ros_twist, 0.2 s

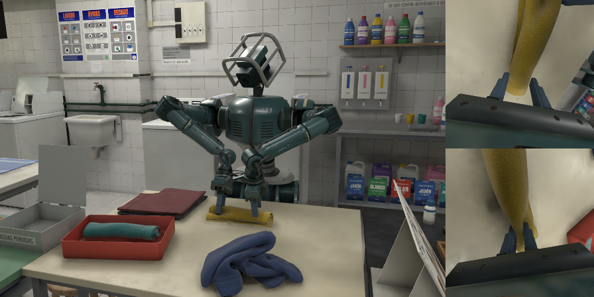R 408 -60 845, 45 -2 -89, 89 -1 45, 15. L 437 90 879, -30 1 -95, -95 -1 30, 44. Base. Camera 1731 385 1397, -93 -30 -22, -30 95 -2

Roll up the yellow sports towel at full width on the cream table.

right_twist: {linear: {x: 0.000, y: 0.000, z: 0.000}, angular: {x: 0.00, y: 0.00, z: 0.00}}
right_gripper: {position: 0.007}
left_twist: {linear: {x: -0.014, y: -0.001, z: 0.037}, angular: {x: 0.01, y: -0.53, z: 0.00}}
left_gripper: {position: 0.048}
cmd_vel: {linear: {x: 0.000, y: 0.000}, angular: {z: 0.00}}
